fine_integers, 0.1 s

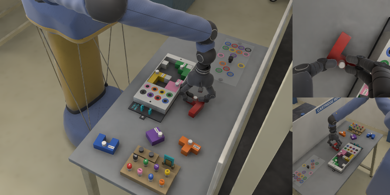R 771 -40 883, -3 -1 -100, -87 -49 3, 21, tips 0 -23 158, 15 21 160, -15 21 160. Base. Camera 1201 -902 1916, -43 52 -74, 76 65 1
77086,-4044,88285,26895,-15682,-294,2128,0,-2280,15840,1517,2112,16022,-1517,2083,16020,0,0,0

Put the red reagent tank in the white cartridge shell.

77053,-3981,88250,26888,-15682,-291,1340,0,-1880,15840,1517,1612,16022,-1517,1583,16020,0,-1,0
